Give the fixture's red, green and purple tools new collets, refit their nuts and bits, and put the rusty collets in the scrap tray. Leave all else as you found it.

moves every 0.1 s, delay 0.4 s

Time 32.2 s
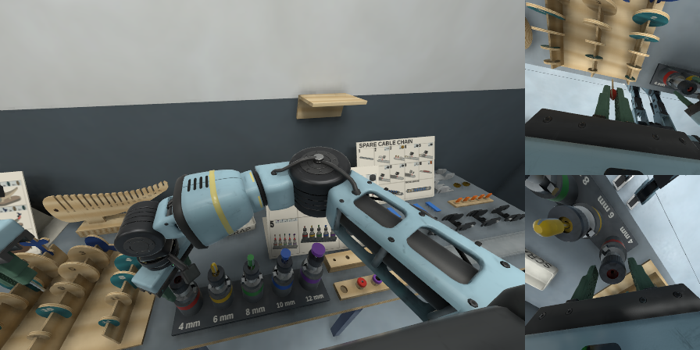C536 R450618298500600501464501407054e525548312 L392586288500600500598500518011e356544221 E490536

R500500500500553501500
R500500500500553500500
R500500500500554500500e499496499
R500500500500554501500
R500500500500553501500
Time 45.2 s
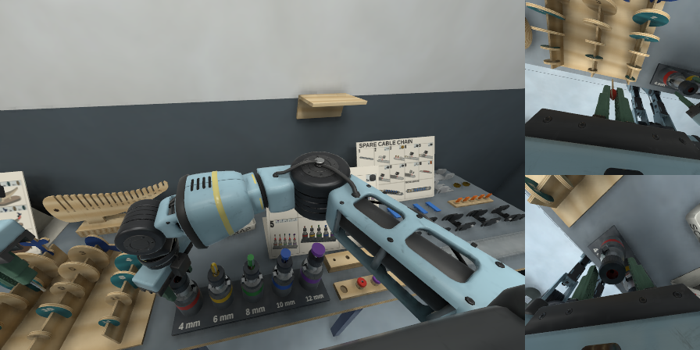C536 R450618298500600500532500595054e526550313 L392586288500600500598500518011e356544221 E490536

R500500501500553500500
R500500500500553500500
R500500499500554500500e500498500
R501500500500554500500
R500500500500553500500
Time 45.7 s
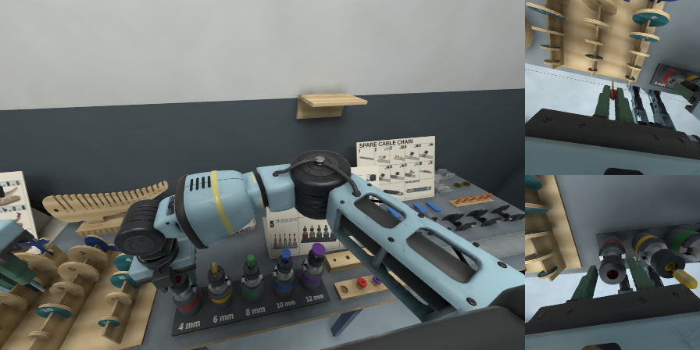C536 R450618298500600500598500522054e526550313 L392586288500600500598500518011e356544221 E490536

R500500500500553501500e500498499
R500500500500553501500
R500499501500554500500
R500501500500554500500e498498500
R499500500500553500500
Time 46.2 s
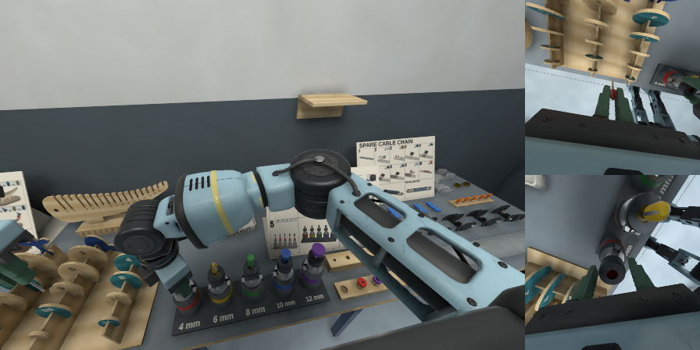C536 R450618298500600500569500428054e526549313 L392586288500600500598500518011e356544221 E490536

R500500500500553500500
R500500500500554501500e500497500
R500500500500554501500
R501500500500554500500
R500500500500553500500e500496499
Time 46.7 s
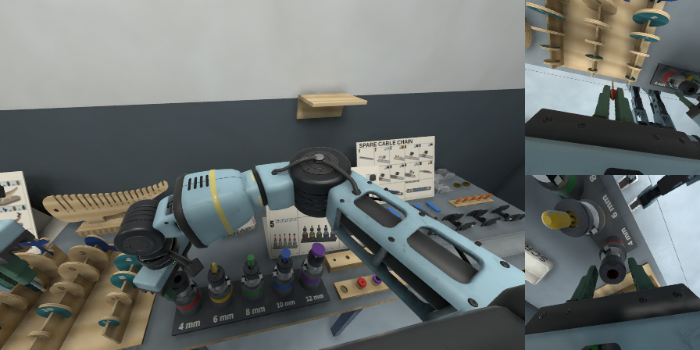C536 R450618298500600500474500403054e525548312 L392586288500600500598500518011e357544221 E490536

R500500500500553501500
R500499500500554501500
R500500500500554501500e499497500
R500500500500553500500
R500500499499553500500
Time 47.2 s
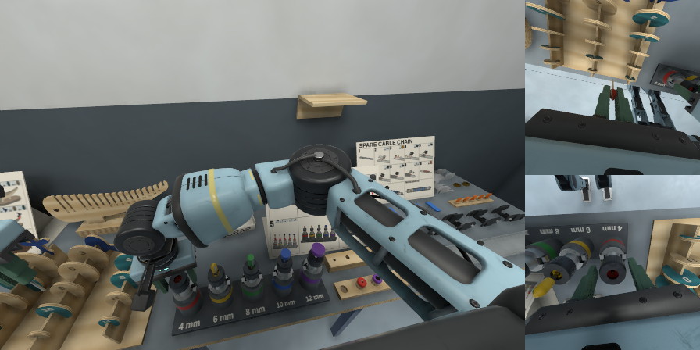C536 R450618298500600501404500473054e525547312 L392586288500600500598500518011e356544221 E490536

R500500500500554501500e499495499
R500500501500541501500
R500499500500519500500
hold
hold
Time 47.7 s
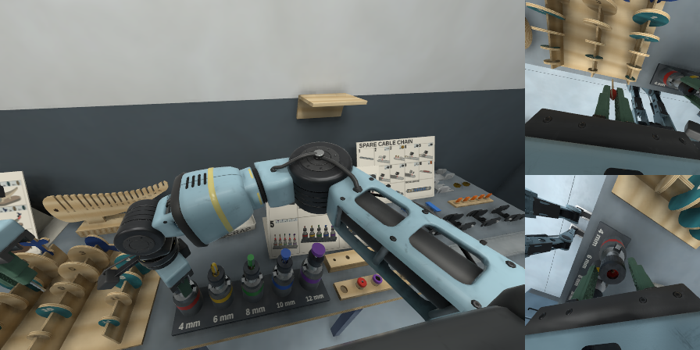C536 R450618298500600500427500568054e525546312 L392586288500600500598500518011e357544221 E490536

R500500500500500500460
R500500500500500500460
R500500500500500500460
R500500500500500500490
R500500500500487500490
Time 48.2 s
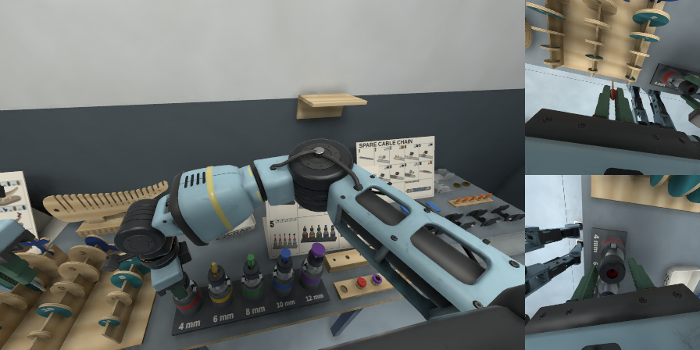C536 R450618298500600500448500586054e525544312 L392587288500600500598500518011e357544222 E490536

R500500500500466500490
R500500500500451500500e500502500
R500500500500447500500
R500500500500447499500
R500500500500446499500e500502501
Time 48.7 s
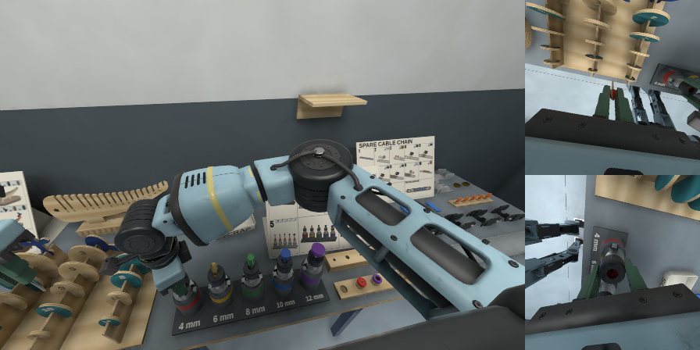C536 R450618298500600500436500577041e525545312 L392586288500600500598500518011e357544221 E490536

R500501500500446500500
R500501500500447499500
R500501500501446499500e499501499
R501501500501446499500
R501501500500446499500
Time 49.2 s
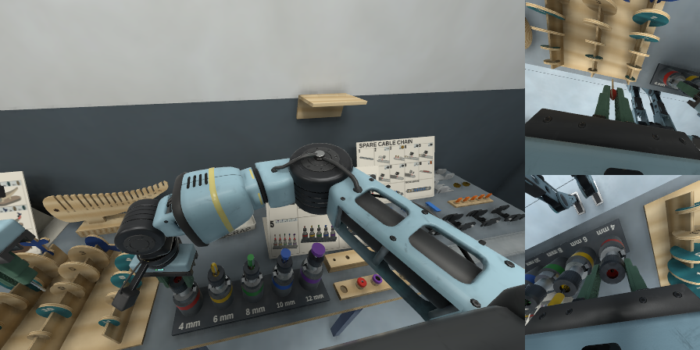C536 R450617298499600500401499486041e525546312 L392587288500600500598500518011e357544221 E490536

R501501500500446499500e500501500
R501501500501447499500
R501501500501447499500
R501501500501446499500e500501500
R501501501501446499500
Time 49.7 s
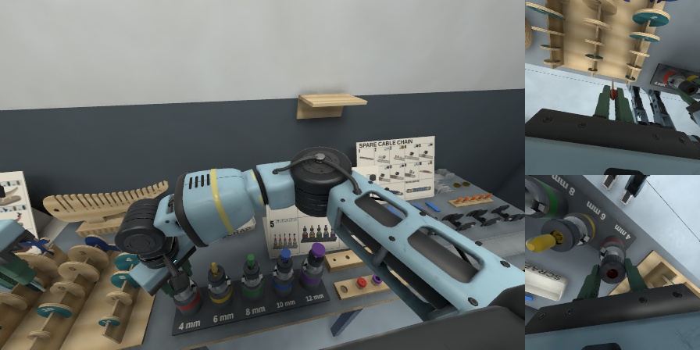C536 R450617298499600500461499408041e526548313 L392586288500600500598500518011e357544221 E490535

R501501501501446499500
R500501501501447500500e500500500
R500501501501447500500
R500501501501446500500
R500501501501446500500e501500500
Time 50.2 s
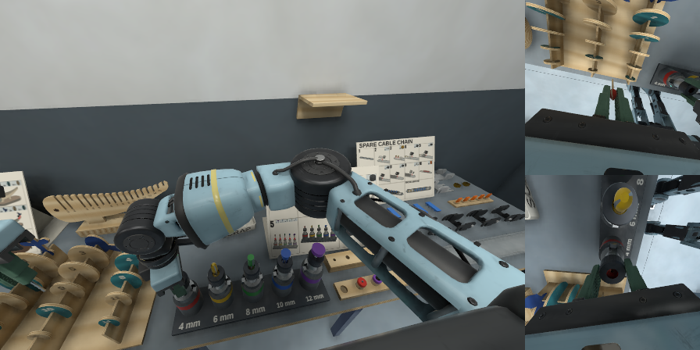C536 R450617298500600500558500419041e526549313 L392586288500600500598500518011e357544221 E490536

R500501501501447500500
R500501501501446500500
R500501501500446500500e500500500
R500501501500446500500
R500501501501447500500
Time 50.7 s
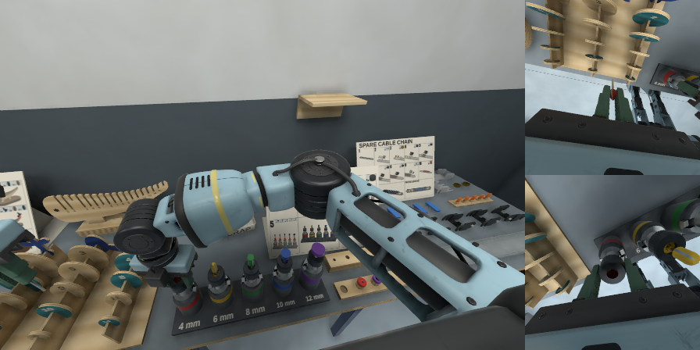C536 R450617298500600500600500508041e526550313 L392586288500600500598500518011e356544222 E490536

R500501500500447500500
R500501500500446499500e499499500
R500499500500458500500
R500496500500481500500
R500495500
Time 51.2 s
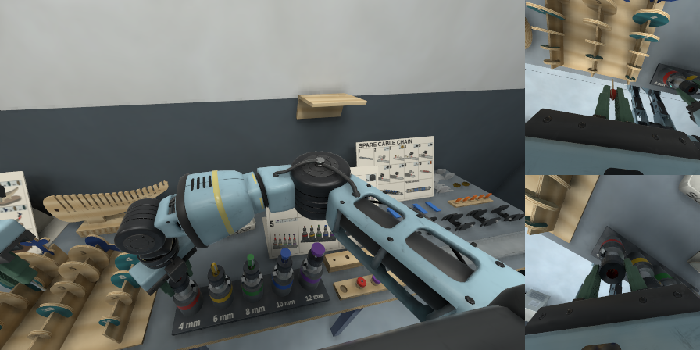C536 R450617298500600500545500589041e526550313 L392587288500600500598500518011e356544222 E490536

hold
R500499500500500500500
hold
hold
R500495500500507500500
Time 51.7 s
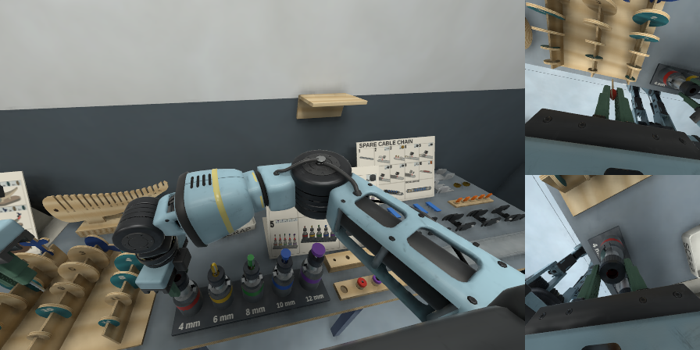C536 R450616298500600500498500600041e526550313 L392586288500600500598500518011e356544221 E490536

R500491500500513500500
R500489500500516500500
R500488499500516500500
R500481499500510500500
R502473500500505500500
R512464503500505500500e513477503
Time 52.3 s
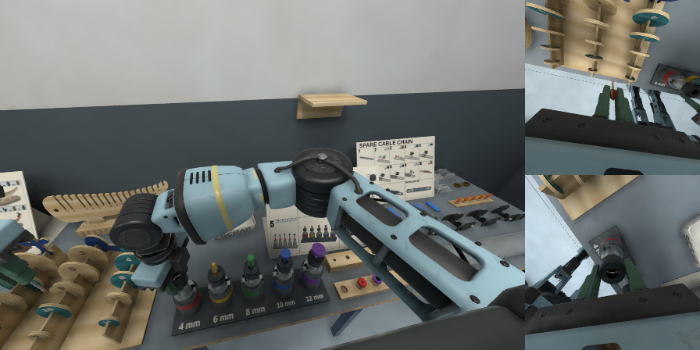C536 R450613298500600500511500599041e526549313 L392586288500600500598500518011e356544221 E490536

R523460505500506500500e523474507
R537470508500506500500e536481511
R547486511499506500500e546492514
R552495513499505500500e551497513
R554503513499505499500e553501510
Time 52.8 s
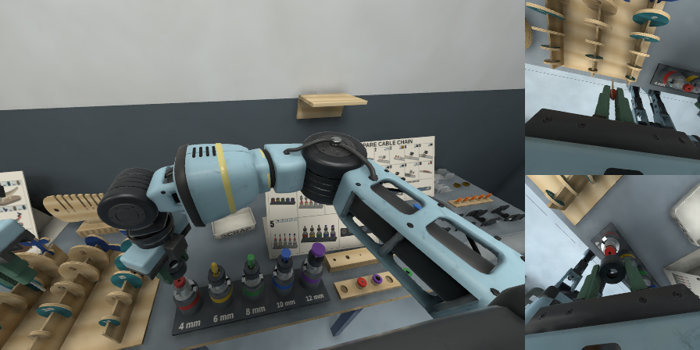C536 R454599299500600501528499596041e529542314 L392586288500600500598500518011e357544222 E490536

R554505513500505499500e553502506
R553504512500504499500e554503502
R553505512499505499500e555505498
R553506513499505500500e555505494
R554506513500505500500e555505490
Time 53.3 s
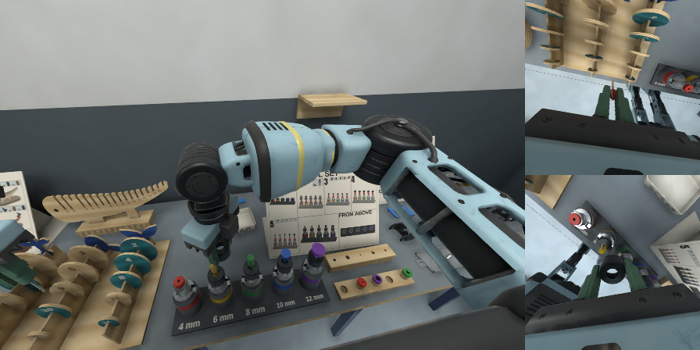C536 R480594306499600501538500592041e554536320 L392586288500600500598500518011e356544221 E490536

R554505512500505499500e554505486
R552503512500504499500e552505482
R552504512500504500500e551506478
R553505513500505500500e549507475
R553504513500505500500e546507472
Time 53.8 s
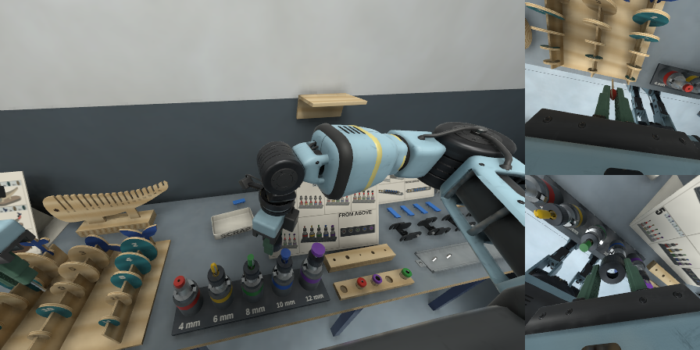C536 R510597313499600501547500588041e585539318 L392587288500600500598500518011e356544221 E490536

R552504513500505499500e541507470
R552506512500505499500e538507467
R549514512500505500500e534509467
R544525511500506500500
R532537508500506500500
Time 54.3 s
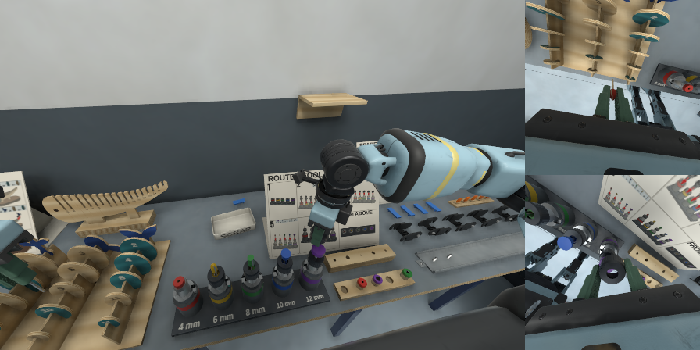C536 R539599320499600500554500584041e613542304 L392586288500600500598500518011e356544221 E490536

R519546505500506500500
R509552503500506499500
R502553502501505499500
R499547500501504500500e494513506
R500539500500503500500e495510506
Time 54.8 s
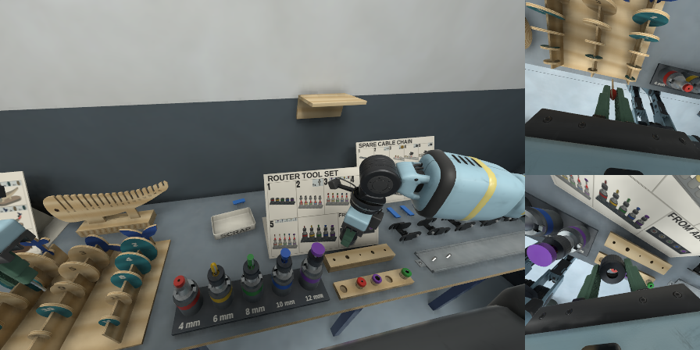C536 R562613326499600500563500578041e629549289 L392587288500600500598500518011e356544222 E490536

R499527500500502500500
R500518499
R499510501
R500509500
R500505500
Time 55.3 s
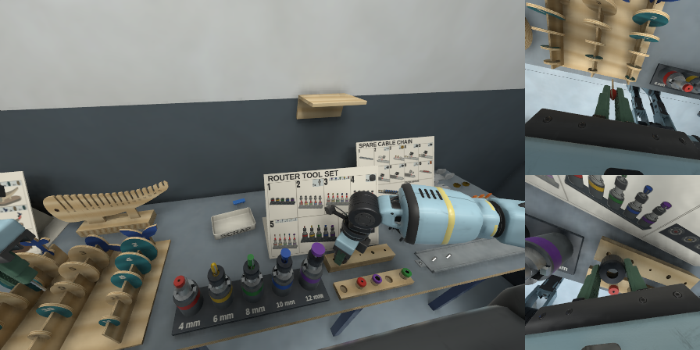C536 R563638327500600500569500572041e628557291 L392587288500600500598500518011e356544221 E490535

hold
hold
hold
R500504500501500500517
hold
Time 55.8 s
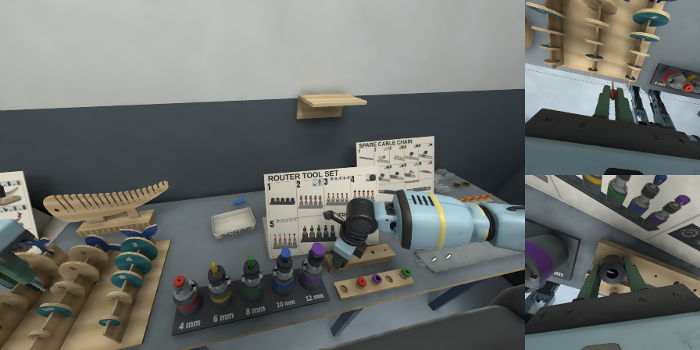C536 R563642327500600500569500572041e627559292 L392587288500600500598500518011e357544222 E490535

hold
hold
R499498499
R499493499500500500500
R500487500
R500483501
